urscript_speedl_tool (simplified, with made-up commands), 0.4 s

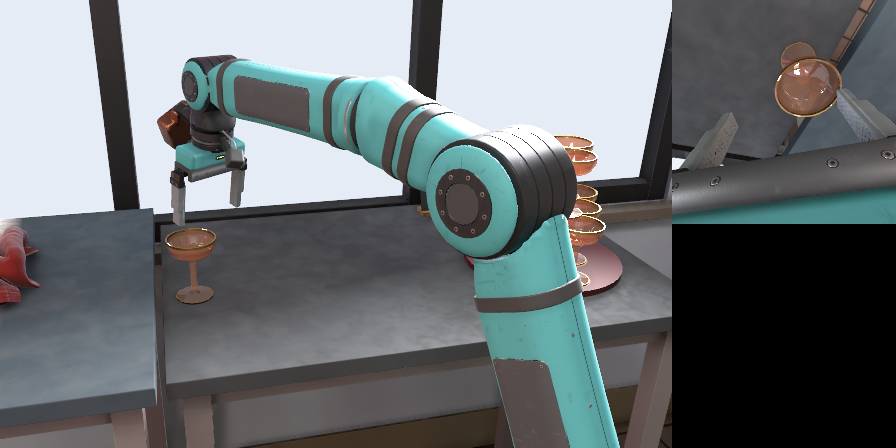R -215 435 1088, -12 99 12, -68 0 -74, 110. Camera 600, 1 39 92, 100 -1 0

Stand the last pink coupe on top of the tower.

speedl(in_tool([-0.013, 0.038, 0.049, 0.01, -0.02, 0.01]), a=5)
rq_move(1)
